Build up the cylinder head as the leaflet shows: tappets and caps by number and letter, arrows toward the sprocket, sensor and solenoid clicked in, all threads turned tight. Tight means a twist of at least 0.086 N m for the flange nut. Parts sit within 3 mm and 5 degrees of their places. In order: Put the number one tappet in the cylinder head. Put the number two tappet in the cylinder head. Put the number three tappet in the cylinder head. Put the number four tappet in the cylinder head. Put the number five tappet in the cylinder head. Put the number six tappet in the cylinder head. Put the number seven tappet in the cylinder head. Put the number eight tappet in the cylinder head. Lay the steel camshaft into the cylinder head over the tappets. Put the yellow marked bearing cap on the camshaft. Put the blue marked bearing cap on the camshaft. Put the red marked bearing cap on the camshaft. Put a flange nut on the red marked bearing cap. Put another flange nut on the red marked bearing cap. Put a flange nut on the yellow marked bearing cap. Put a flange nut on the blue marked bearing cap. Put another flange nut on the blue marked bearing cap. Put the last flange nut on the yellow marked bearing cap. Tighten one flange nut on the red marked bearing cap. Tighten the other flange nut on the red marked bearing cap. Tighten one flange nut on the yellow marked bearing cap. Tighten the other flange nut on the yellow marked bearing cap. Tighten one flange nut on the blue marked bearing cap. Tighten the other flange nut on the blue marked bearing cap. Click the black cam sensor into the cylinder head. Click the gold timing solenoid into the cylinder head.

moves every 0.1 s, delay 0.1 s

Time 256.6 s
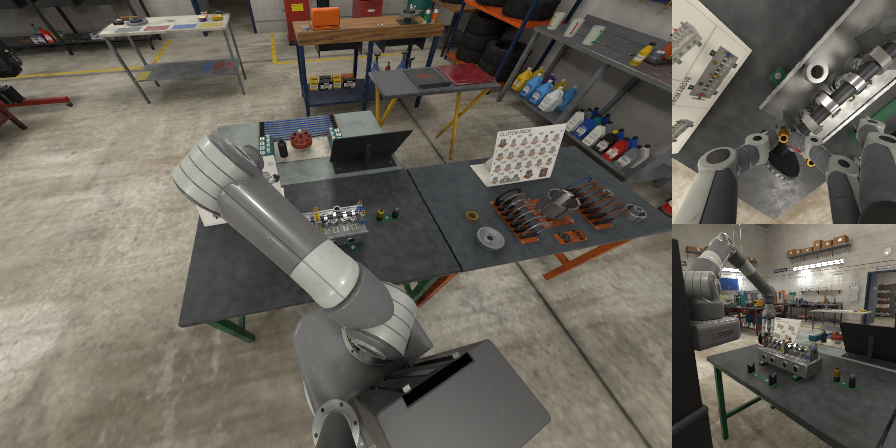C554 R430686398500600500578500438013t500480676i530598675m500517679r470598675e455561320 E474555

Rt500499500i500503498m500503500r500503498
R501500500500487500500i500514491m500502500r500514491
R501500500500463500500i500516490r500520487
R501499501500447500500t500499500i500516489r500519487
R501499501500443500500i500514490r500514490
R499499500500443501500i500511492r500508494
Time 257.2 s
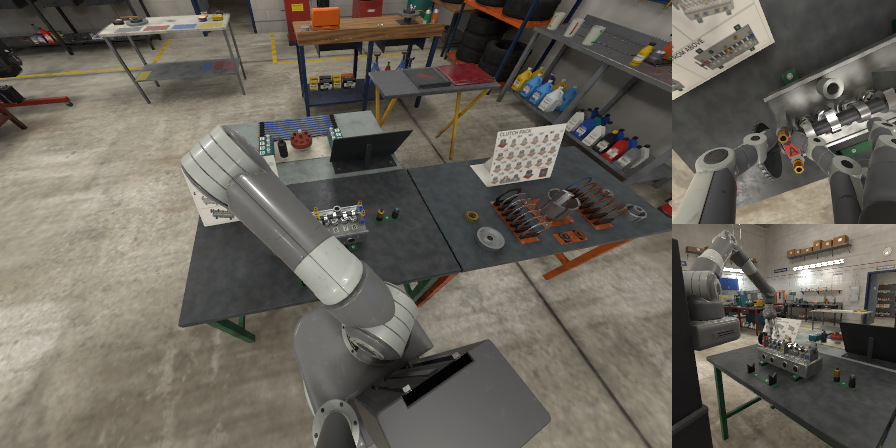C554 R430687398500600500598500482018t500478676i530613666m500520678r470616664e459559324 E474555

R499499500500442500500i500507494r500505496
R500499501500442500500
R500500500499443500500i500503498
R500500500499443500500i500503497
R500500500500443500500i500504496
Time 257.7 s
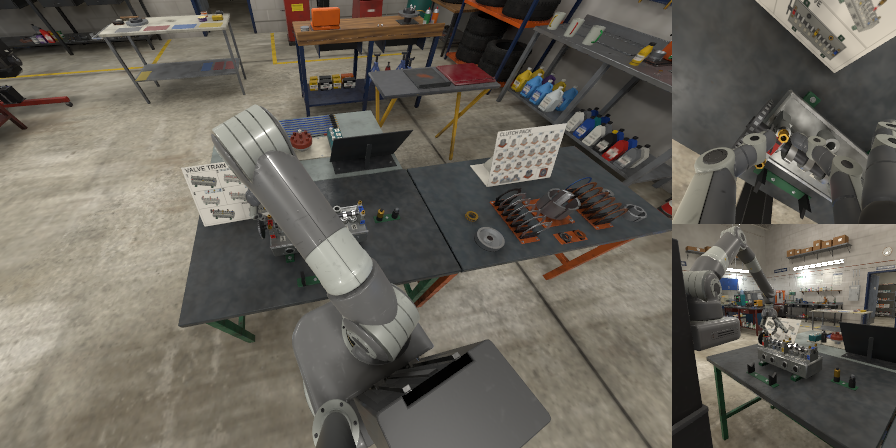C554 R430686398500600500559500581019t500477676i530621661m500520678r470624658e469555332 E474555

R500500500500443500500
R500500500500443500500
R500500500500444500500
R500500500500445500500
R500500500500446501500
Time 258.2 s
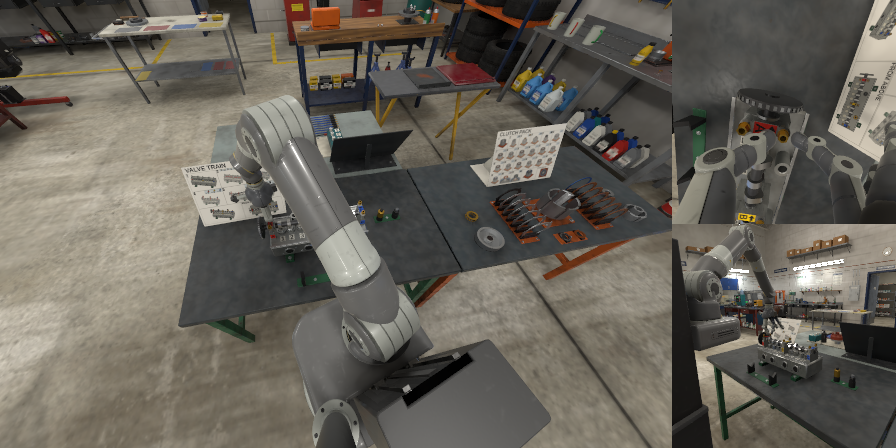C554 R430686398500600501454499589019t500477676i530625657m500520678r470624657e478554339 E474555

R501500499501446503500
R502500499502447505500
R501499500501449505500
R501500501500450503500
R500501501500450502500
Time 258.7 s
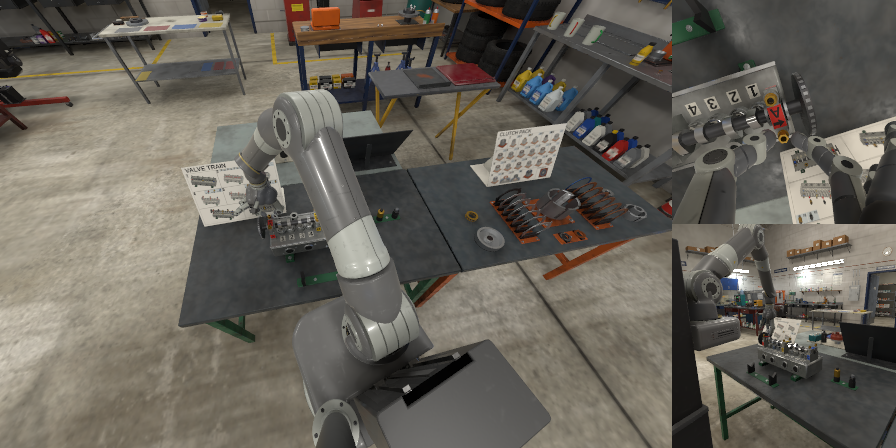C554 R430686398493600500400493504019t500477676i530625657m500520678r470624657e490554346 E474555

R499500501500450501500t500502500m500498500
R500500500500450500500t500505500m500495500
R500501500501449499500t500505500m500495500e511514515
R500501500502447498500t500505500m500495500
R500501499504445498500t500500499m500495500
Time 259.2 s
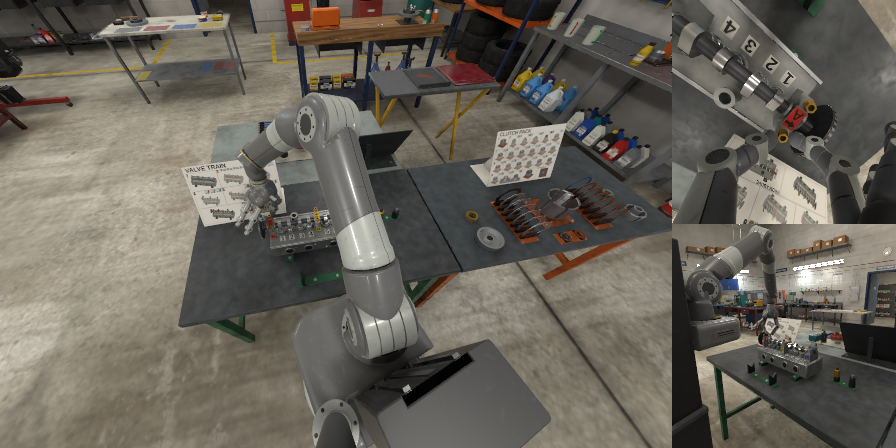C554 R430686398495600495441493419013t500480676i530625657m500516678r470624657e499560354 E474555

R499501499504455499500t500503499i500499501m500495498
R499501499503475499500t500505498i500495505m500491496r500497503
R500500500500504500500t500509497i500493506m500489495r500492506
R500500501496535501500t500508497i500493506r500491508
R500500501495552501500t500508497i500492506m500489495r500492506
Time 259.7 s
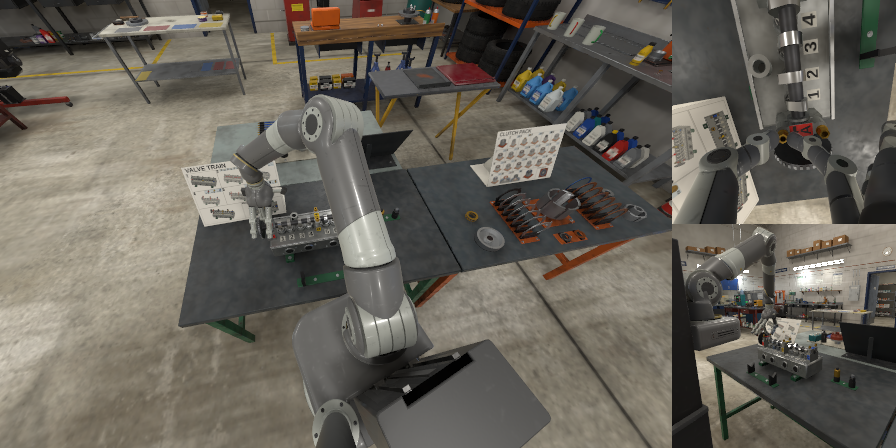C554 R430687398500600498495498400009t500482676i530621660m500514678r470621660e499562356 E474555

R500500500497554501500i500492506r500492506
R501500500499552501500i500492506r500492505
R501499500499551501500i500492505r500492505
R500499499500550501500i500492505r500492505
R500500499500550499500i500493505r500492505
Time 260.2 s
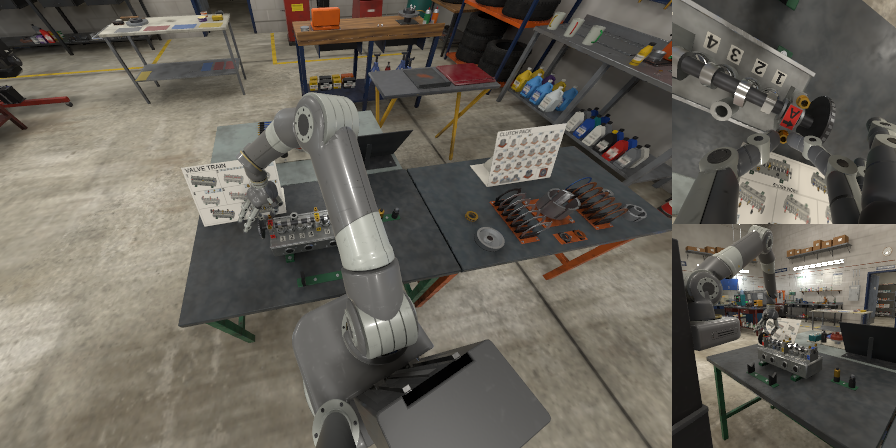C554 R430687398493600496414492450008t500483675i530610669m500514678r470608669e497558352 E474555

R500499499500550498500i500492504r500492504
R499500500500550497500i500496502
R499500500499551496500i500501499r500496502
R499499500498553496500i500498501r500496502
R499499500498556497500
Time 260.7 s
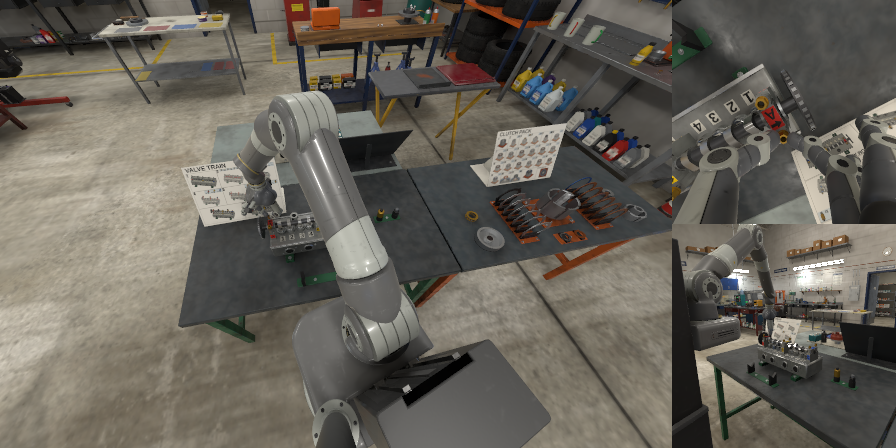C554 R430687398497600501410497544008t500483675i530601674m500514678r470598675e486554344 E474555

R500499500499557499500
R500499500500557500500
R500500500500557500500
R500500500500557500500
R501499500500557500500
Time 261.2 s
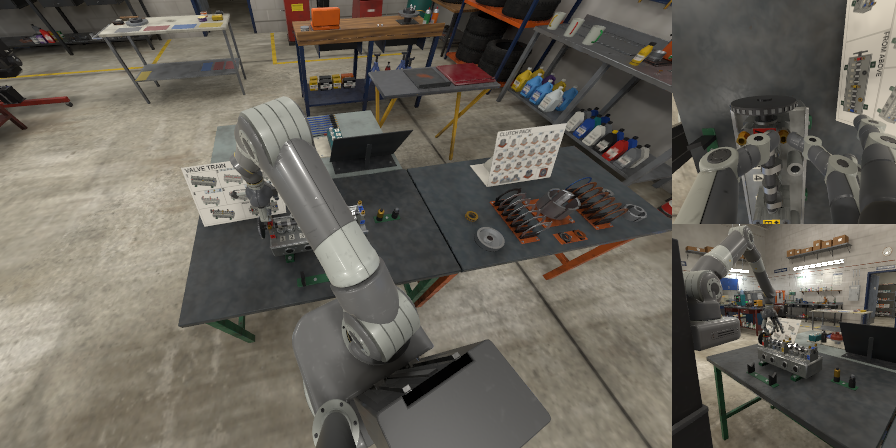C554 R430687398500600500499500600008t500483675i530599675m500514678r470595676e476555337 E474555

R501499500500557500500
R500500499500558500500
R500500499501557500500
R500499499500557500500
R500499499500557500500
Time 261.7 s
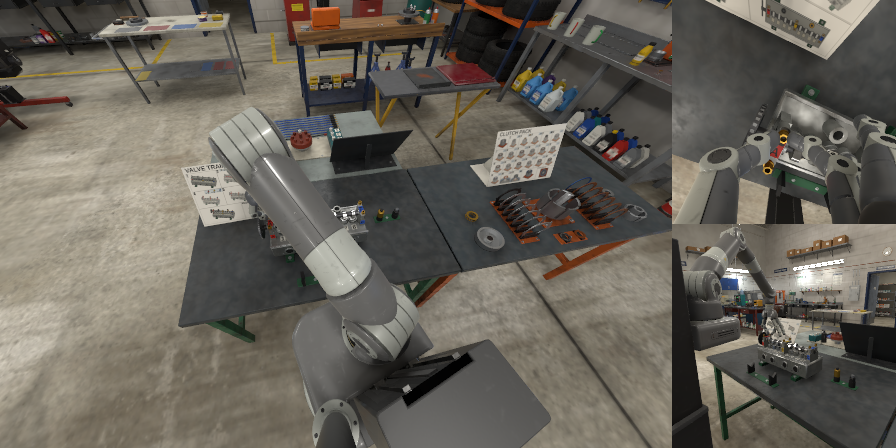C554 R430687398500600500589500545008t500483675i530599675m500514678r470595676e466556329 E474555

R500500500500557500500
R500499499500557499500
R500499499500546499500t500504499m500494498
R500499500500525500500t500501500m500500501
R500499500500510500500t500498500m500502500
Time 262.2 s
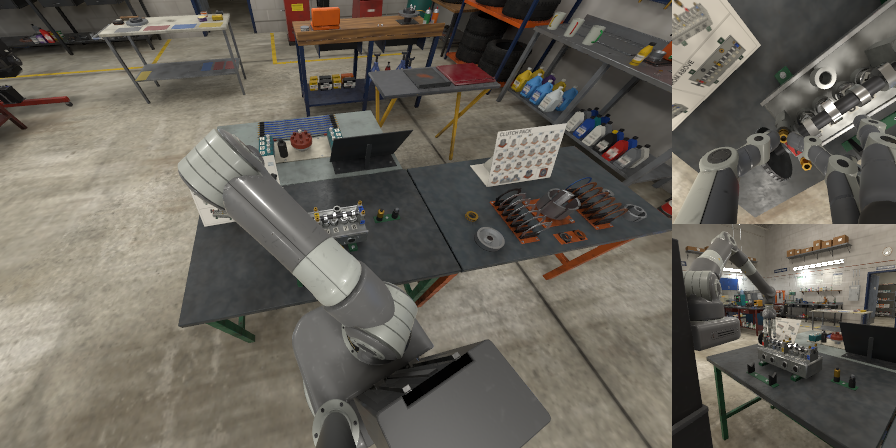C554 R430687398500600500584500445008t500483675i530599675m500514678r470595676e457560322 E474555

Rt500497500m500502500
Rt500496500m500503499
hold
R501500500t500499500i500502499r500502499
Ri500514492m500502500r500515492
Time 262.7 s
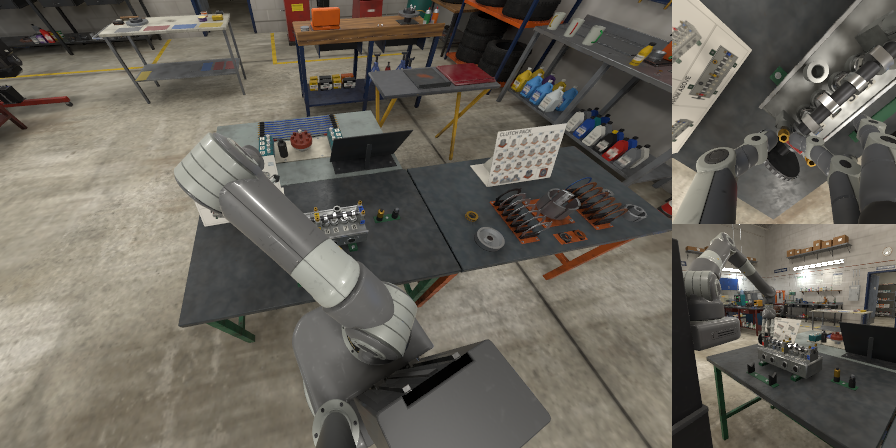C554 R430687398500600500579500438016t500479676i530599675m500518678r470595676e456561321 E474555

R500500500500496500500t500499500i500516490r500520488
R500500500500476500500i500514490r500520487
R501499500500454500500i500511492r500514489
R501499501500444500500i500511491r500511492
R500499501500443500500i500509493r500507494
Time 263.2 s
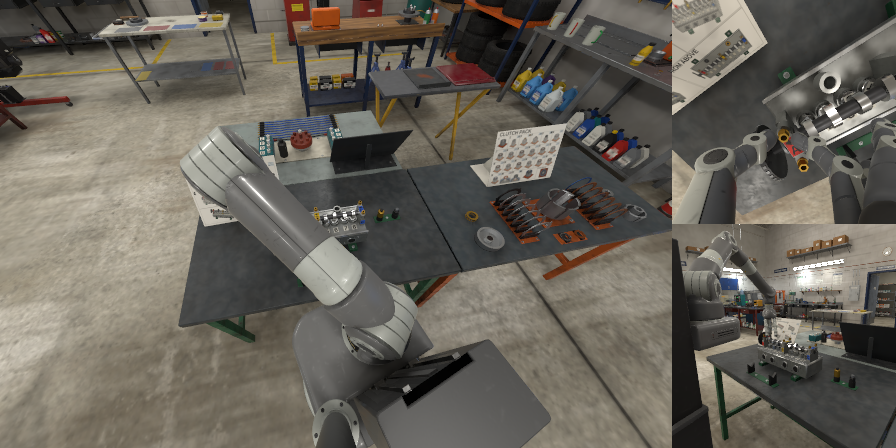C554 R430687398500600500596500471019t500478676i530616664m500519678r470617663e459559324 E474555

R500499501500444501500
R500500500500444501500i500504496
R500500500500443500500i500502498r500501499
R500500500500443500500
R500500501500444500500i500503497
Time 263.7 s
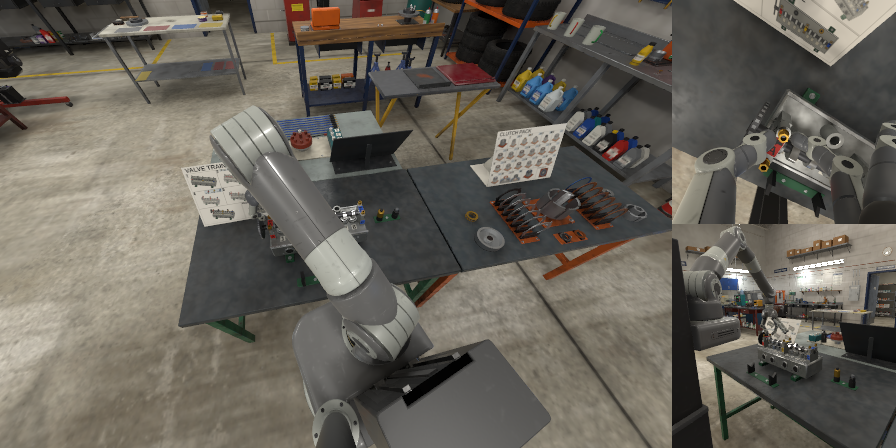C554 R430687398500600500569500573019t500478676i530623659m500520678r470624657e469555331 E474555

R500499500500444500500
R500499500500444500500
R500500500500444500500
R500501500499444500500
R500500500500444500500
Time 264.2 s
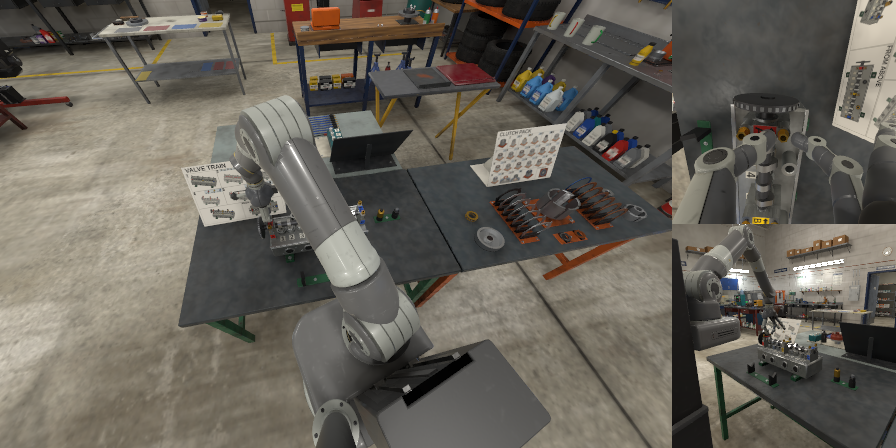C554 R430686398500600501466499594019t500478676i530622659m500520678r470624657e478554338 E474555

R500500499502445502500
R501500499502446504500
R502500500502448504500
R502500500501450504500
R500500500500451503500
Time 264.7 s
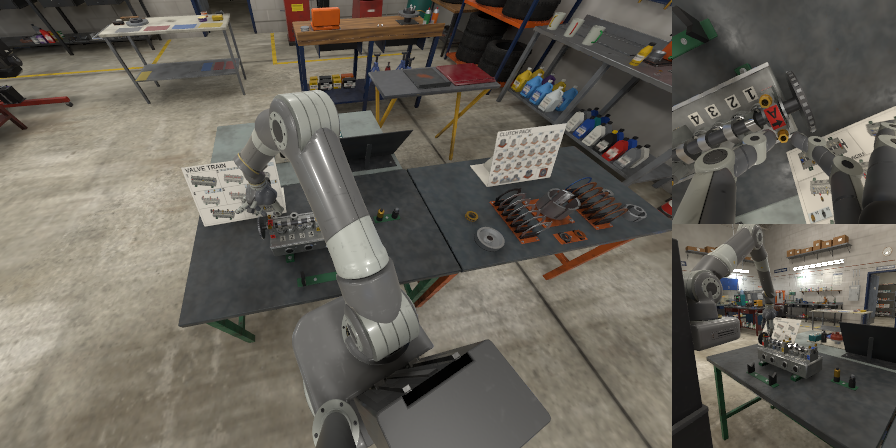C554 R430687398495600501402495517019t500477676i530622659m500520678r470624657e489554345 E474555

R500500501499451501500
R500500501500451500500t500505500i500503497m500495500
R499501500500450500500
R499501500501449499500t500505500e510514514
R500501500503446498500t500501500i500503497m500495500
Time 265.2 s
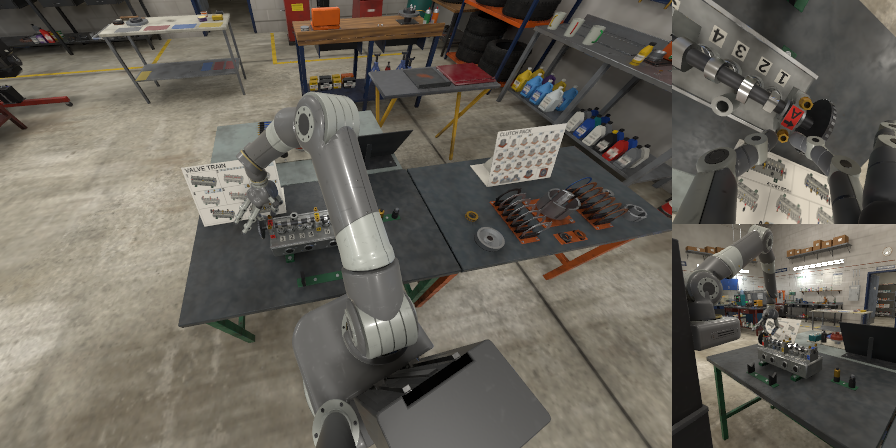C554 R430687398494600495431492428013t500480676i530622660m500517678r470624657e497559353 E474555

R500501499504449498500t500502499m500498499
R499501499503469499500t500505498i500501499m500493497r500497503
R499501500501494500500t500508497i500497502m500489495r500494505
R500500500498524501500i500493505r500492506
R500500500495547501500i500493506m500489496r500492506
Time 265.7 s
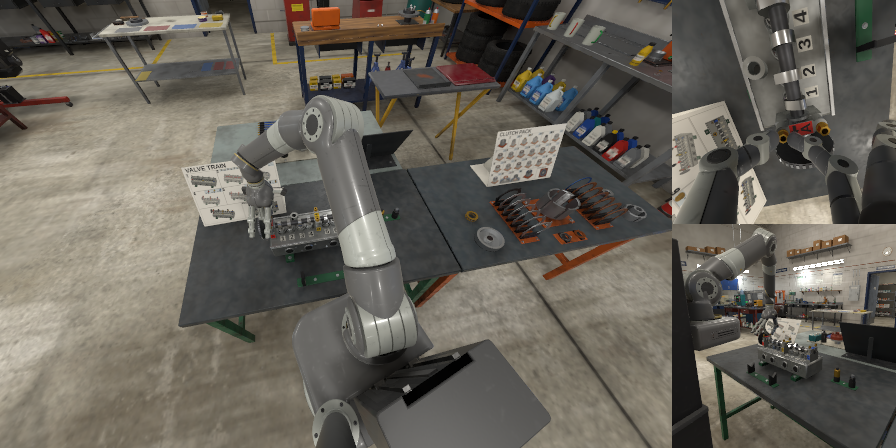C554 R430687398499600497491497400009t500482676i530619662m500514677r470622659e499562356 E474555

R500500500496554501500i500495503r500492506
R501500500498553501500i500498501m500490496r500492505
R501499500500551501500i500497502r500492505
R500500499500550500500i500493504r500492505
R500500499500549499500r500492504
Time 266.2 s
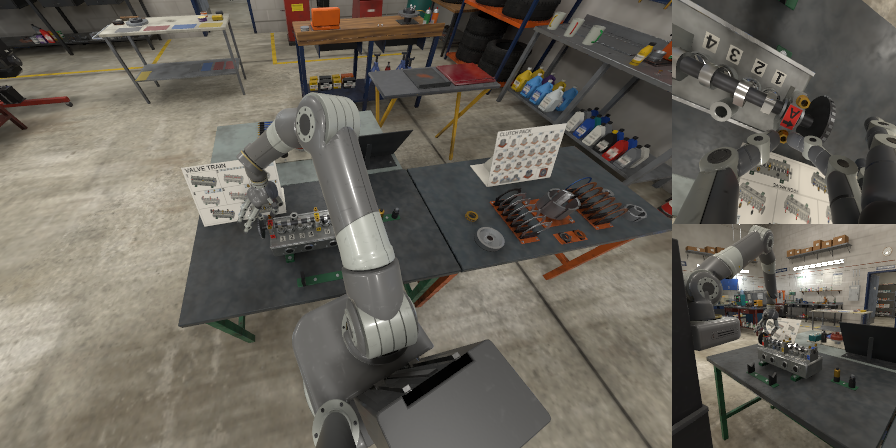C554 R430687398493600496413492451008t500482676i530609669m500514677r470609668e497558352 E474555

R500500499500549498500i500496502r500493504
R499499500500550497500i500496502r500493504
R499500500499552496500i500496502
R499500500498554496500i500496502r500495503
R500499500498555497500i500496502r500495502
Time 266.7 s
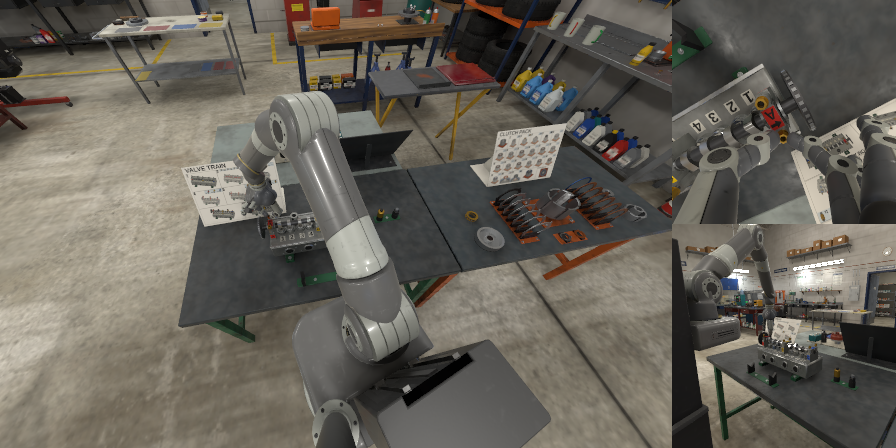C554 R430687398497600501410497544008t500482676i530601674m500514677r470599674e486555344 E474555

R500499500499556499500
R500500500500556500500
R500500500500556500500
R500499500500557500500
R500499500500557500500
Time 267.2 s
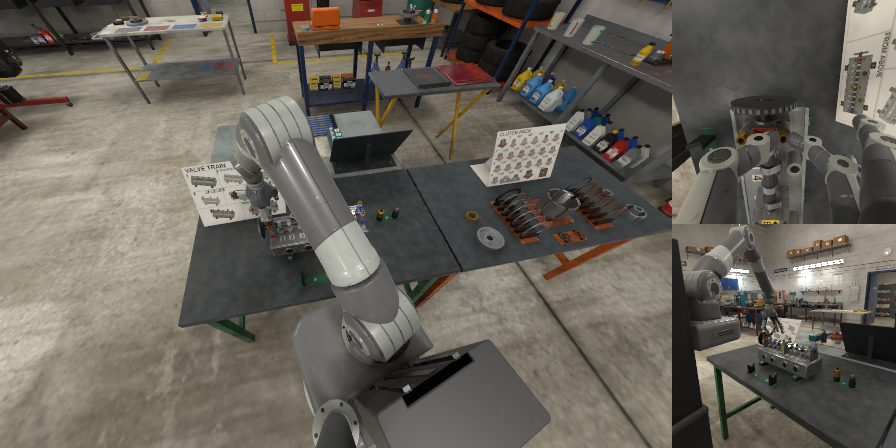C554 R430687398500600500498500600008t500482676i530597675m500514677r470594676e476555337 E474555

R500500499500556500500
R500500499500556500500
R500500499500557500500
R500500499500556500500
R500499499500556500500
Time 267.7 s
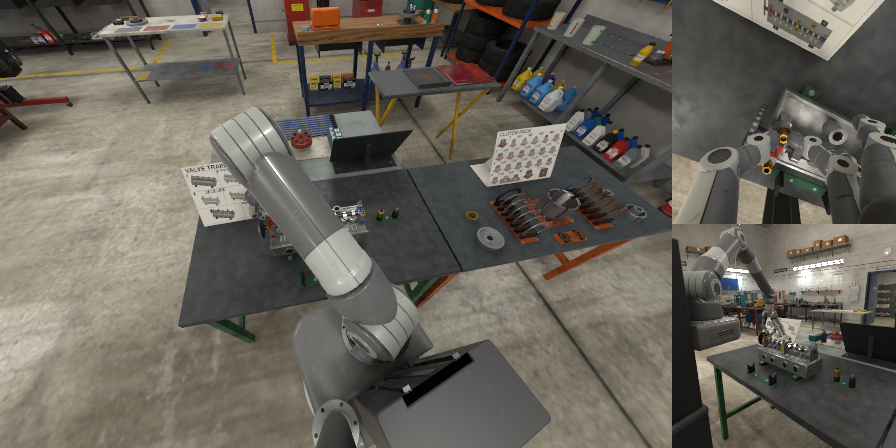C554 R430687398500600500588500547008t500483676i530597676m500514677r470594676e467556330 E474555

R500499500500557500500
R500500500500557499500
R500500499500549499500t500504498i500499500m500493497
R500500500501529500500t500501500i500499500m500498500
R500500500501511500500t500499500i500501500m500501500
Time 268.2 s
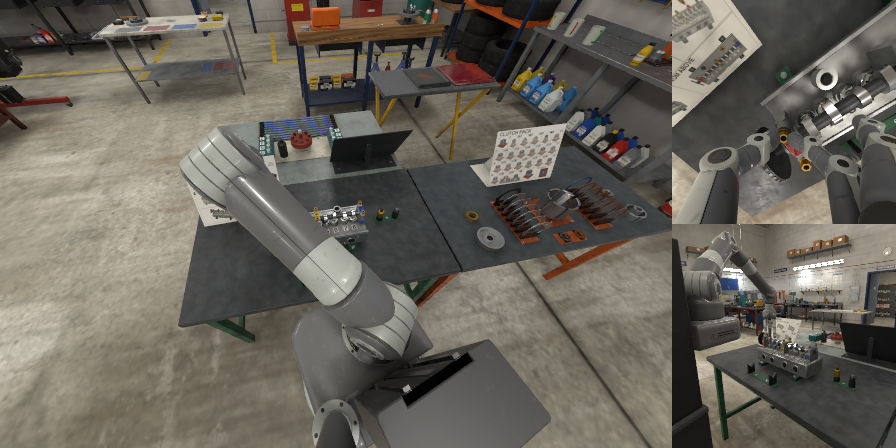C554 R430687398500600500584500446008t500483676i530597676m500514677r470594676e457560322 E474555

Rt500497500i500501500m500502500
Rt500496500m500503500
hold
Rt500498500i500503498m500502500r500504498
R501499500500492500500i500514492m500502500r500516492
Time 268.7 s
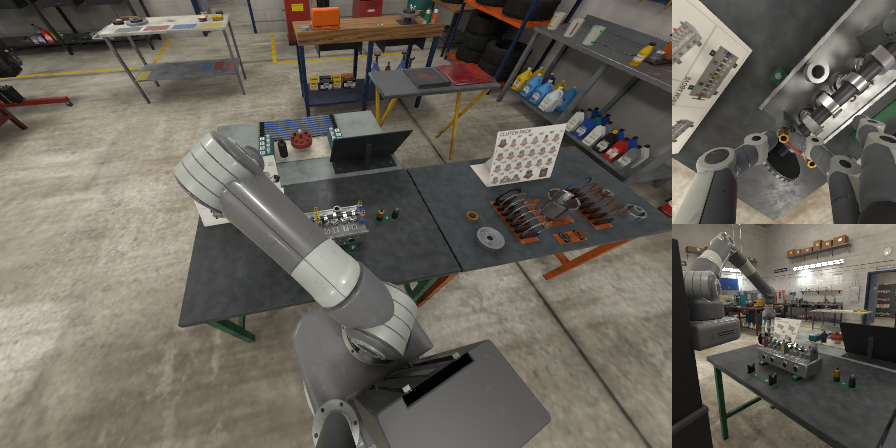C554 R430687398500600500578500438015t500479676i530598676m500517678r470594676e456561321 E474555

R501499500500470500500i500520487r500520489
R501499500500451500500i500519487r500517490
R501499501500444500500i500513490m500501500r500516489
R500499501500443500500i500509493
R499500500500443500500r500508494
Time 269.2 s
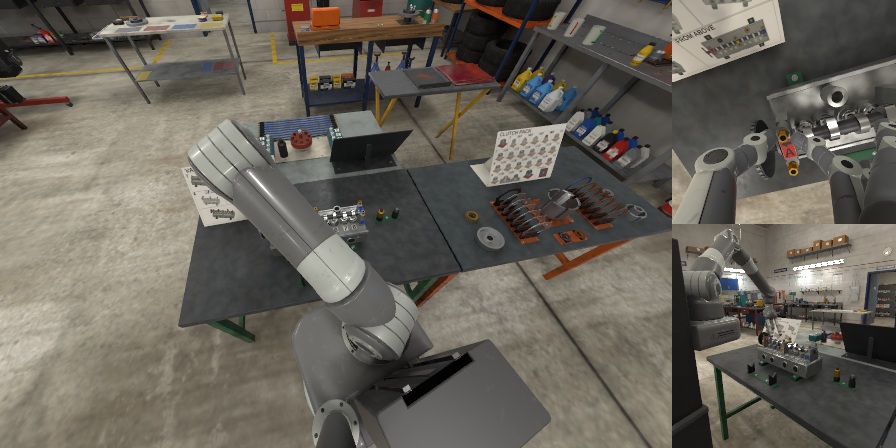C554 R430687398500600500600500497018t500478676i530619662m500519678r470616664e462557326 E474555

R499499500500444500500i500503497r500503497
R500499501500444500500
R500500501500443500500i500501499r500502498
R500500500499443500500i500505496r500504496
R500500500499444500500i500505496
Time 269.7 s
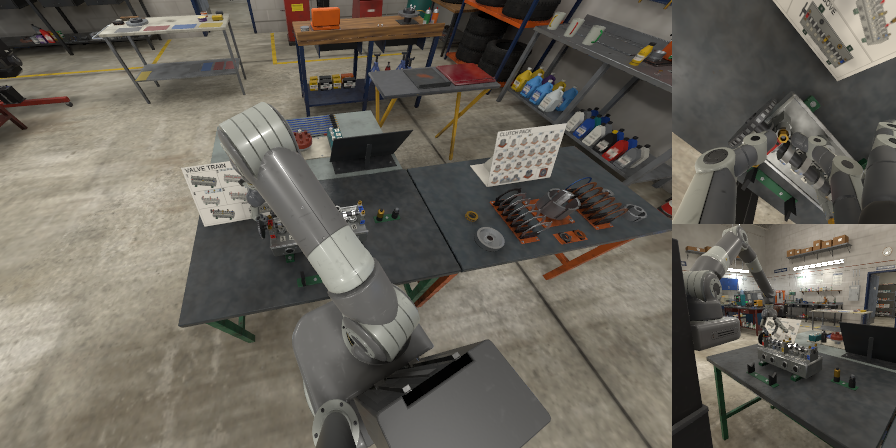C554 R430687398500600501547500588018t500478676i530621660m500520678r470621660e471555333 E474555

R500500500500443500500i500502498
R500500500500443500500
R500500499500444500500r500503497
R500500499501444500500i500502498
R501500499502445502500
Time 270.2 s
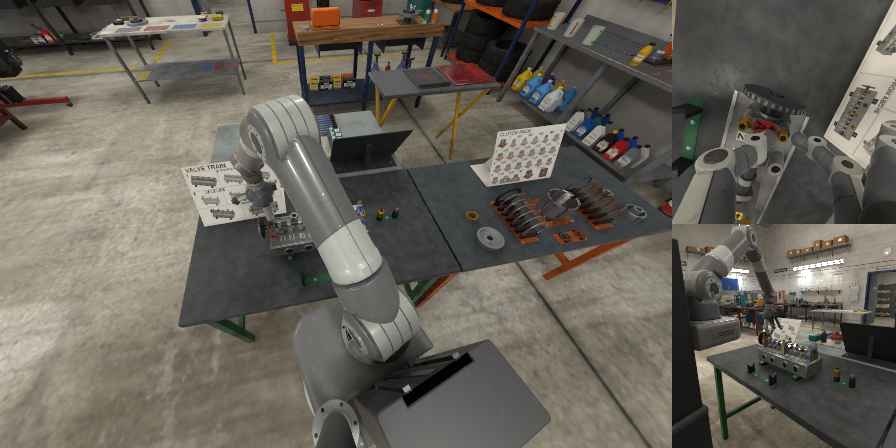C554 R430687398500600500442500581018t500478676i530622659m500520678r470622660e480555340 E474555

R501500500502446504500
R501500500501448505500
R501500500500450504500r500503497
R501500501500451502500
R500500501500451501500
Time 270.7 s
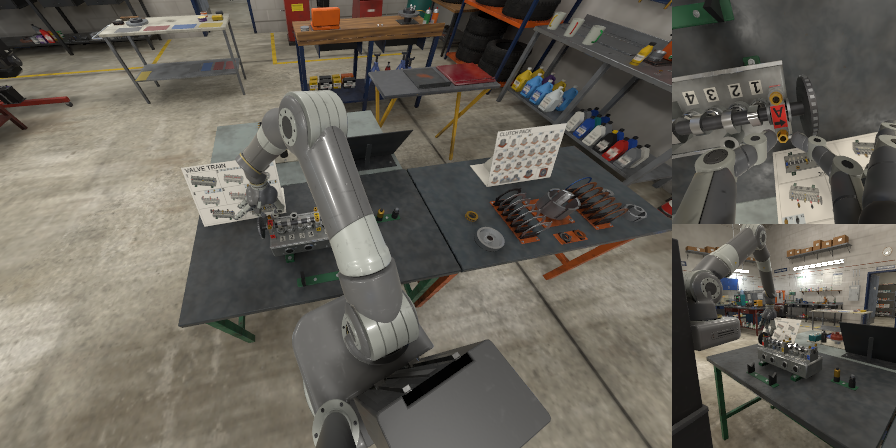C554 R430687398493600500401493491018t500478676i530622659m500520678r470621660e492555348 E474555

R500500500500451500500t500505500m500495500r500504496
R500501500500450499500
R499501500501448499500m500495500e510515514
R499501499503446498500t500499500m500495500
R500501499504453498500t500503499i500502498m500497499
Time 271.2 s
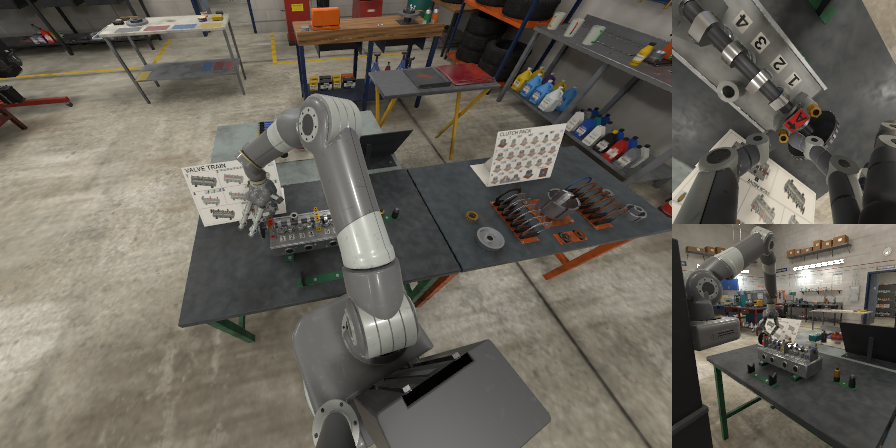C554 R430687398496600494452493413012t500481676i530622659m500516678r470620661e499561355 E474555

R499501499503473499500t500505498i500499500m500492497r500502498
R500501500500500500500t500509497i500495504m500490495r500498502
R500500501497530501500i500493506r500494505
R500500501496549502500i500494505m500490496r500493505
R500500500497554502500i500495503r500493505
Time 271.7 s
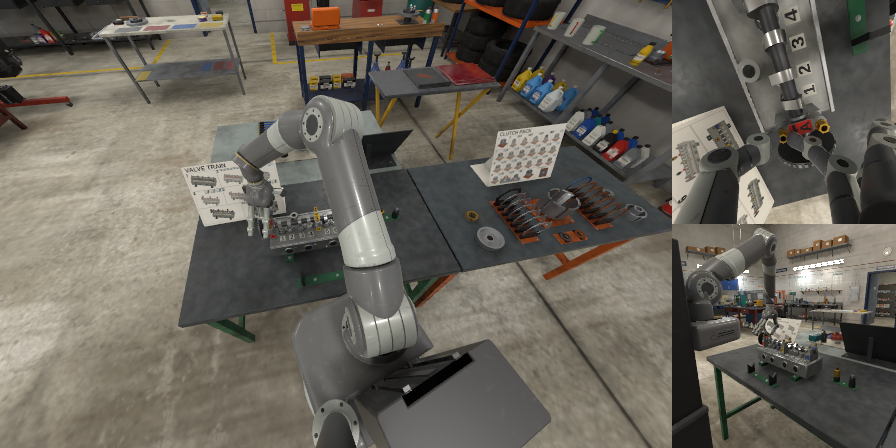C554 R430687398499600496475496403008t500483676i530615665m500514678r470617664e499562356 E474555

R501500499498553501500i500495503m500489496r500495504e492488489
R500500499499551501500r500494504
R500500499500550500500i500501499r500496503
R500500499500549499500r500499501
R499500500500549498500
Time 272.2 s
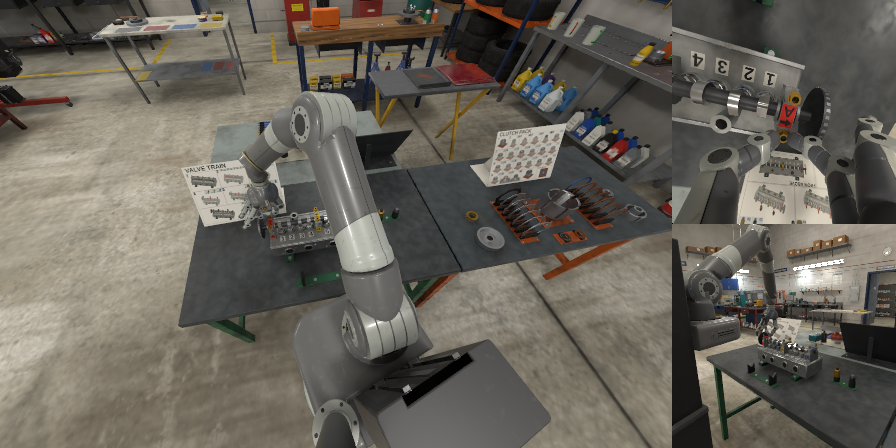C554 R430687398492600498405492470008t500483676i530603673m500514678r470605672e495557350 E474555

R499500500499550496500
R499500500498552495500
R499500500498554496500
R499500500499556498500
R500500500500557499500
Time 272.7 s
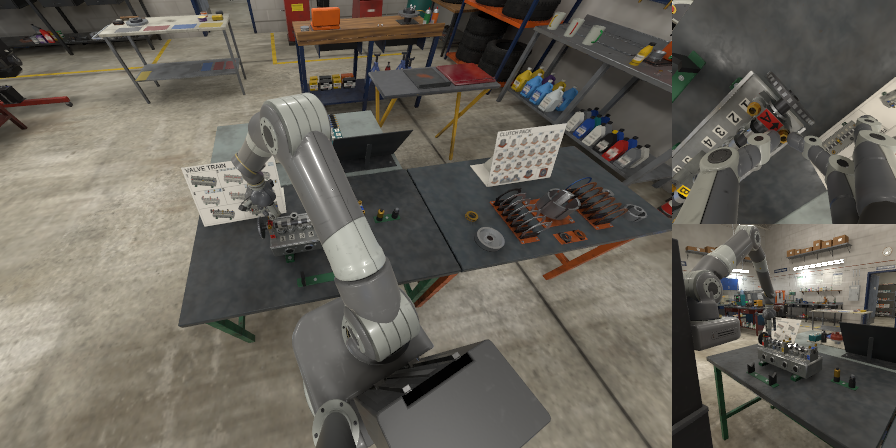C554 R430687398499600500424499564008t500483676i530602674m500514678r470608670e483555342 E474555

R500500500500557500500
R500500500500556500500
R501500500500556500500
R501500500500557500500
R500500500500557500500
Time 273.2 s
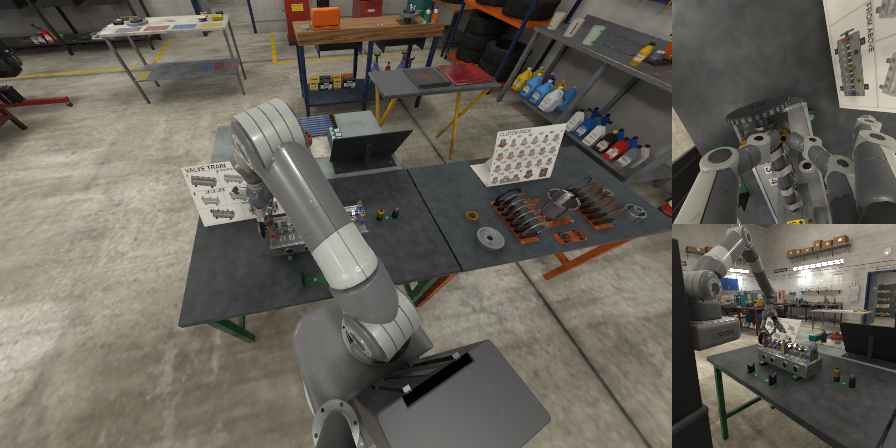C554 R430687398500600500523500597008t500483676i530602674m500514678r470608670e473555335 E474555

R500500500500557500500
R500500499500557500500
R500500499500556500500
R500500499500556500500
R500500499500557500500
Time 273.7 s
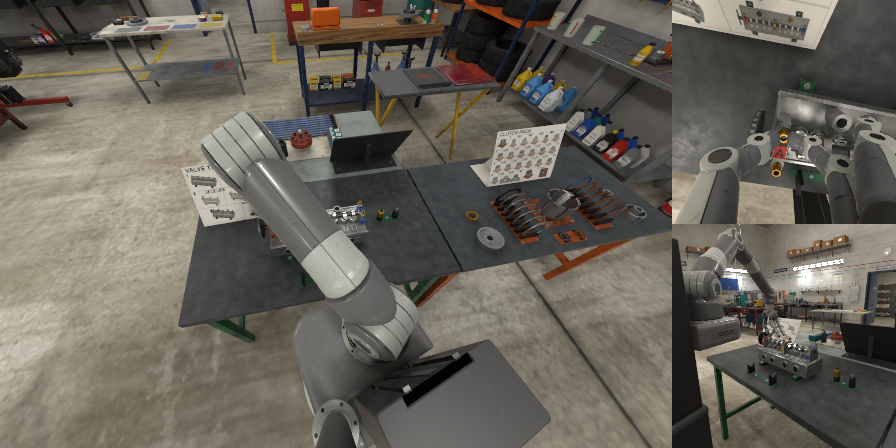C554 R430687398500600500597500523008t500483676i530602674m500514678r470608670e464557328 E474555

R500500499500557500500
R500500500500546499500t500504499i500503498m500494498
R500500500500525499500t500501500i500501500m500499500
R500500500501508500500t500499500m500501500
Rt500497500m500502500
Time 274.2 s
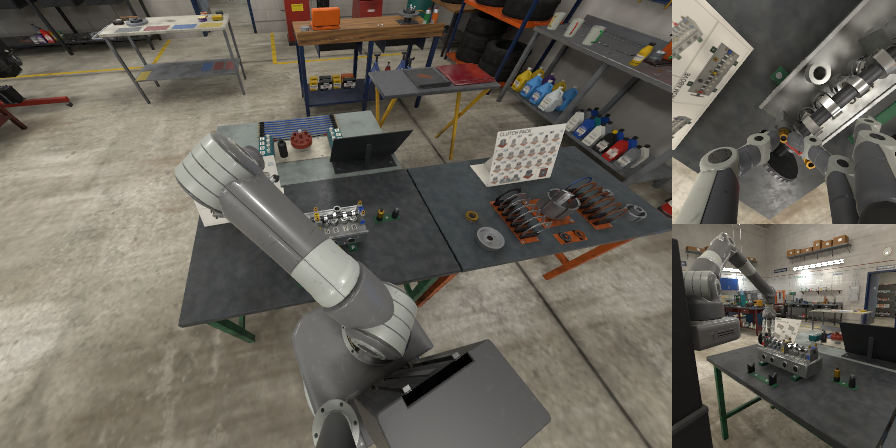C554 R430687398500600500579500439009t500482676i530602674m500515678r470608670e456561321 E474555

Rt500496500m500504500
Ri500499501
Ri500507496r500505496
R501499500500489500500i500512492m500502500r500509494
R501499500500466500500i500512491r500509493
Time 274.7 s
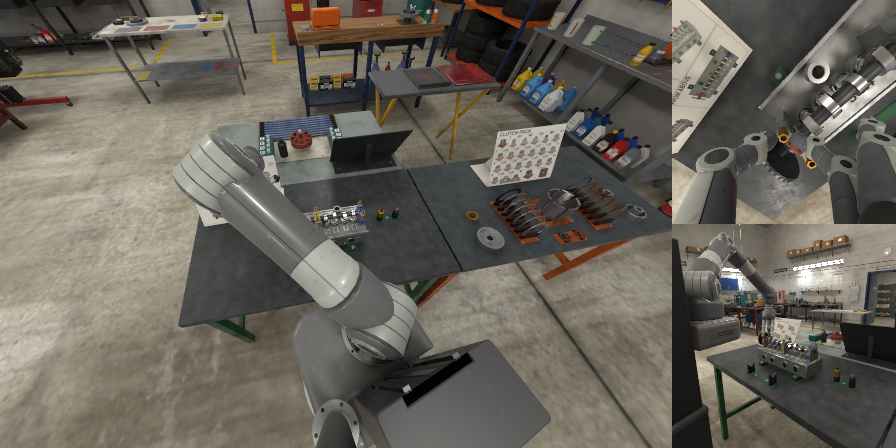C554 R430687398500600500579500438017t500479676i530604673m500519678r470609670e455561321 E474555

R501499501500449500500i500516488r500511491
R501499501500443500500i500511491r500509493
R500499501500442500500i500510491e521492517
R499499500500443500500i500508493r500504497
R499499500500443500500i500505496
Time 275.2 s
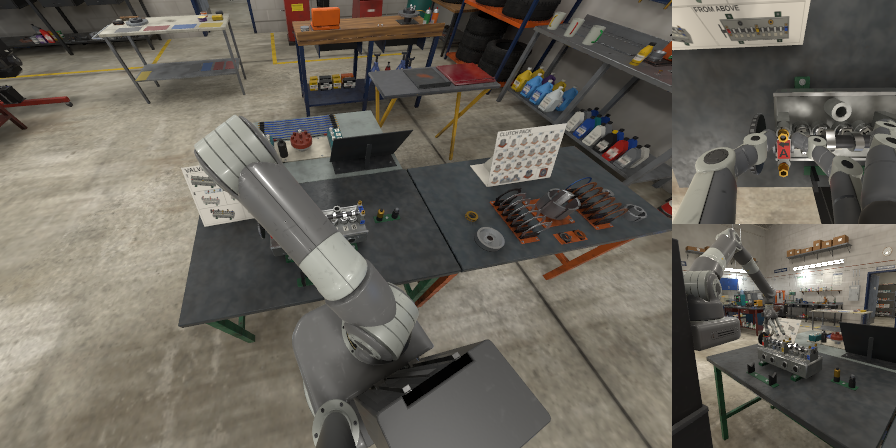C554 R430687398500600500597500524019t500478676i530618663m500520678r470623658e464557328 E474555

R500500500500443500500i500505496
R500500500500443500500i500503497
R500500501500443500500i500502498
R500500500500444500500i500502498
R500500500500444500500i500504496
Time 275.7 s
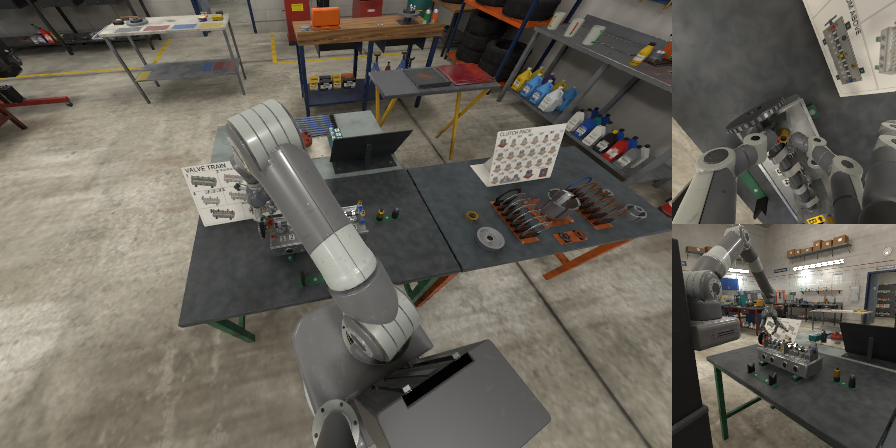C554 R430687398500600501521499598019t500478676i530622659m500520678r470624658e474555335 E474555

R500500500500443499500
R500500500500443499500
R500500499500444501500
R501500499501445503500
R502499500502446505500
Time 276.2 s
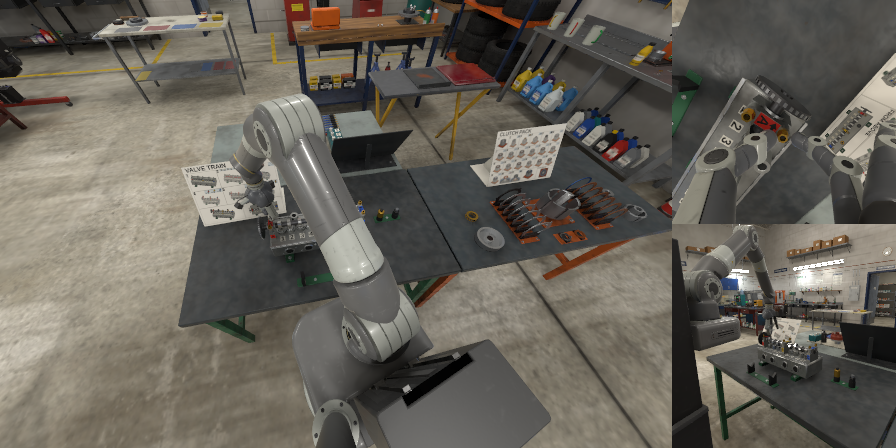C554 R430687398499600501422499563019t500478676i530622659m500520678r470623658e483555342 E474555

R501499500501449504500
R501500500500450503500
R500501501500451502500
R500500501500451501500t500502500i500503498m500498500
R500500500500450500500t500505500m500495500
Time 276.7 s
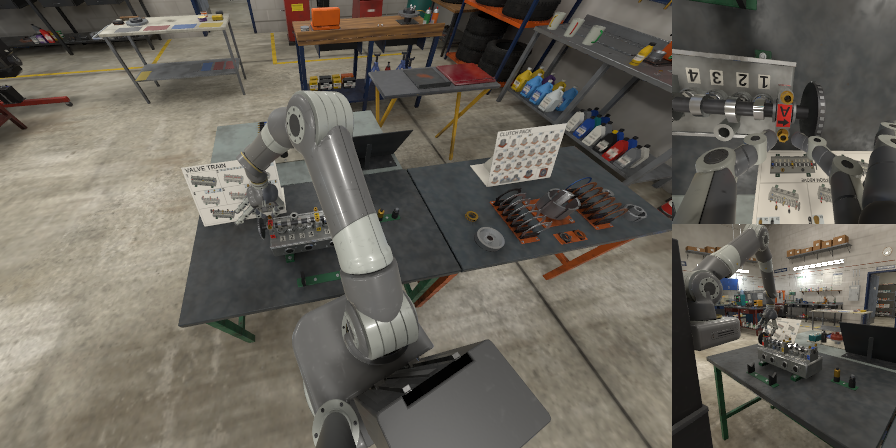C554 R430687398493600498406493468019t500478676i530622659m500520678r470623658e495556350 E474555

R500501500500449499500m500495500e512515515
R499501500502447499500t500505500m500494500
R499501499504445499500t500500499m500494500
R499501498504456498500t500502499m500496498r500501499
R500501499502478499500t500505498i500496504m500492496r500499501
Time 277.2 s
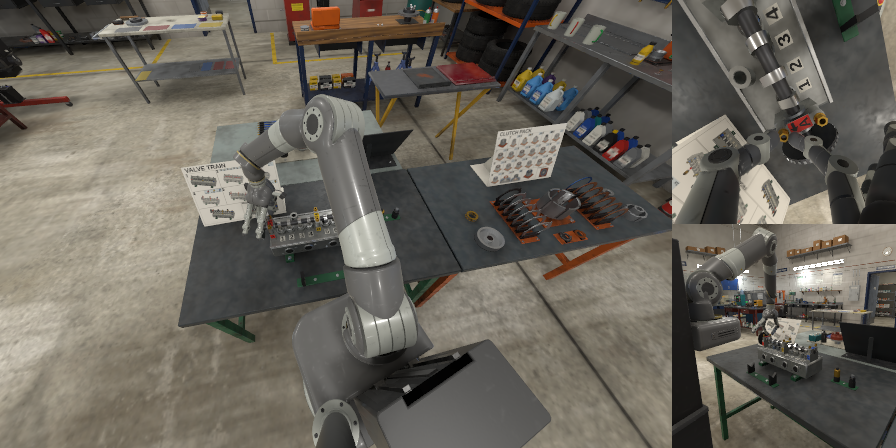C554 R430687398498600496478496402010t500482676i530625657m500515679r470623658e500562356 E474555

R500501501499507500500t500509497i500493506m500490495r500494505
R500501501497536501500i500493506r500491507
R500501500496552501500i500492506m500490496r500491507e492493493
R501500500497554501500i500492506m500489496r500492506e486488487
R501500500498552501500i500492506r500492505
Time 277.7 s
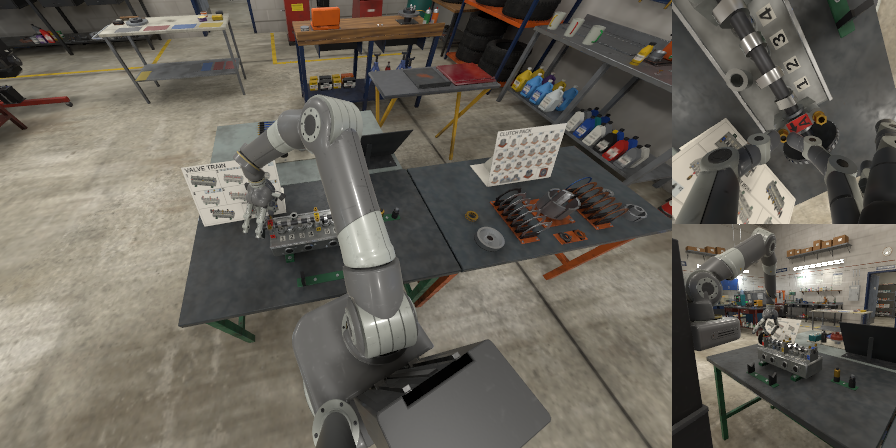C554 R430687398497600495453494412007t500483676i530617663m500514678r470615665e498561355 E474555

R500500499500551501500i500492505r500492505
R500500499500550500500i500492505r500492505
R500500499500549499500i500492505r500492505
R499501499500549498500i500492505r500493504
R499501500499551496500
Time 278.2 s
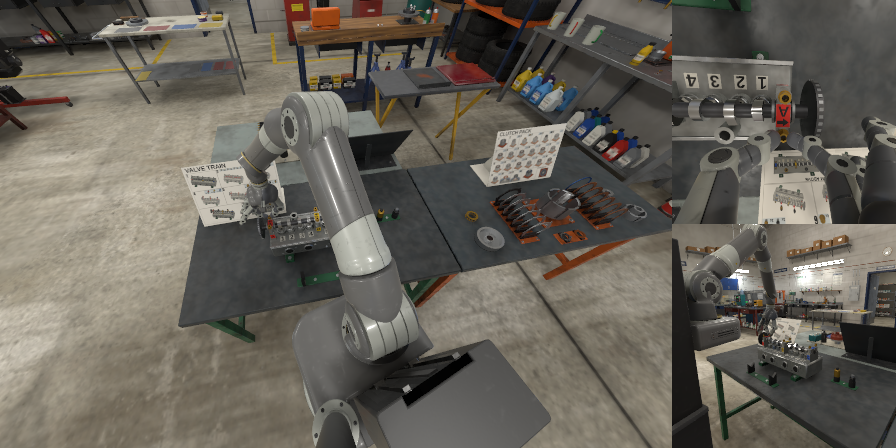C554 R430687398493600499401493491007t500483676i530605671m500514678r470604672e491555347 E474555

R499500500498553495500
R499500500498555496500
R500500500499556498500r500498501
R500500500500557499500
R500500500500557500500
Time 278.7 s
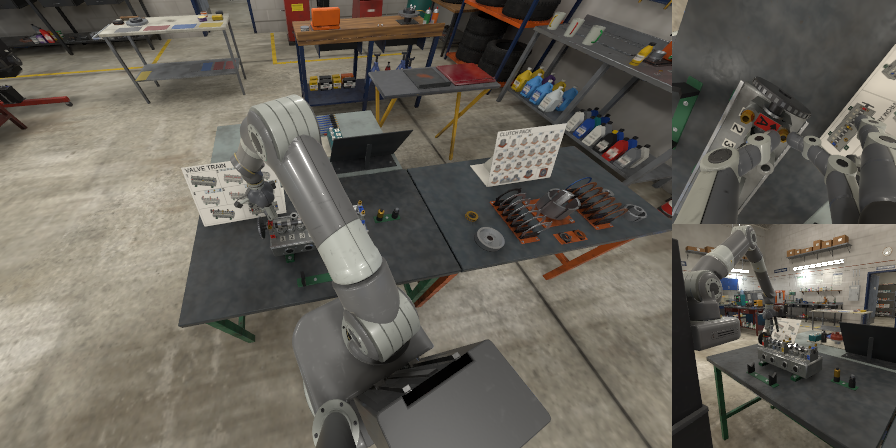C554 R430687398500600500442500582007t500483676i530600675m500514678r470599675e479555339 E474555

R500500500500557500500
R500500500500557500500
R500501500500557500500
R500501499500557500500
R500500499500557500500
